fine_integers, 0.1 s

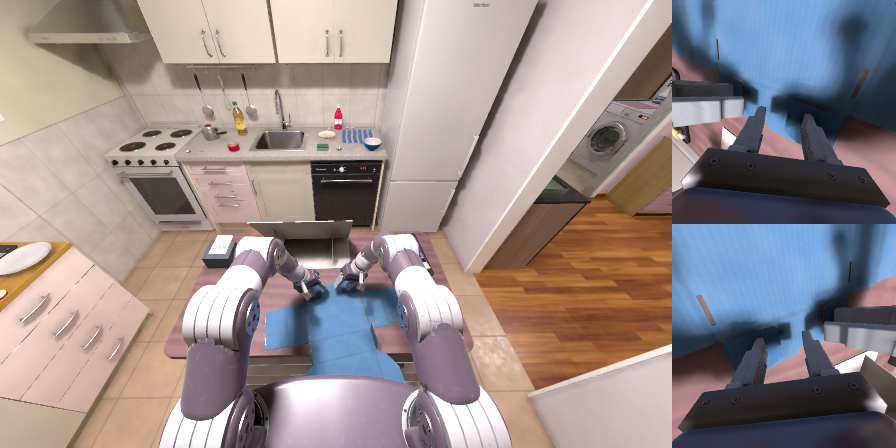R 528 -30 915, -6 46 -89, -18 87 46, 50. L 510 66 914, 10 -45 -89, -18 87 -46, 50. Base. Camera 26 0 1752, 72 0 -69, -1 -100 0
52840,-3018,91465,2959,-30210,-7483,5007,50997,6601,91435,-3050,29860,-7295,5017,0,0,0

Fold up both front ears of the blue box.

52627,-2816,90444,2955,-30174,-7545,5023,50877,6408,90415,-3061,29847,-7324,5042,-1,12,1
